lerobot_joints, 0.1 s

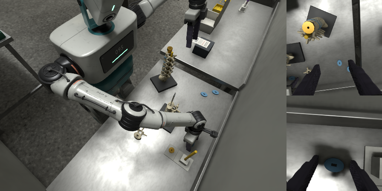R joints 85 -8 -122 42 -83 57 58, 621 -1 18, 25 -2 -97, -8 -100 0, 73. L joints 135 76 -97 124 111 -107 -129, 344 329 365, 20 1 -98, -1 100 0, 65. Torso joints 341. Base. Camera 495 -337 873, -28 43 -86, 82 58 2
{"right_j1.pos": 84.6, "right_j2.pos": -7.7, "right_j3.pos": -122.1, "right_j4.pos": 41.9, "right_j5.pos": -83.1, "right_j6.pos": 56.9, "right_j7.pos": 57.8, "right_grip.pos": 57, "left_j1.pos": 134.5, "left_j2.pos": 76.0, "left_j3.pos": -96.6, "left_j4.pos": 124.1, "left_j5.pos": 111.1, "left_j6.pos": -106.6, "left_j7.pos": -128.6, "left_grip.pos": 51, "t1.pos": 340.9, "forward.pos": 0.0, "left.pos": 0.0, "turn_left.pos": 0.0}

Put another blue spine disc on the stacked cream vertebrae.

{"right_j1.pos": 84.1, "right_j2.pos": -8.0, "right_j3.pos": -122.0, "right_j4.pos": 41.0, "right_j5.pos": -83.1, "right_j6.pos": 56.8, "right_j7.pos": 57.1, "right_grip.pos": 31, "left_j1.pos": 134.5, "left_j2.pos": 76.0, "left_j3.pos": -96.6, "left_j4.pos": 124.1, "left_j5.pos": 111.1, "left_j6.pos": -106.6, "left_j7.pos": -128.6, "left_grip.pos": 51, "t1.pos": 340.9, "forward.pos": -0.1, "left.pos": 0.0, "turn_left.pos": 0.0}
